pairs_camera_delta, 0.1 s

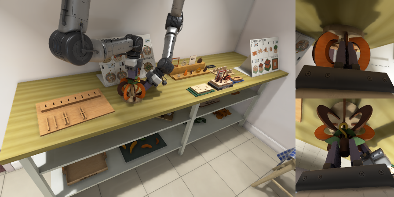R -82 -131 856, -8 80 59, 31 -55 78, 22. L -18 -67 930, -69 68 25, 30 58 -76, 4. Base. Camera 555, 7 -81 -59

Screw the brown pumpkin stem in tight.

R: position x=+0 y=+0 z=-1 rotation rx=-1.0 ry=+8.8 rz=+6.2 grip=-8 | L: position x=+0 y=+0 z=+0 rotation rx=+0.0 ry=-0.2 rz=-0.1 grip=-2
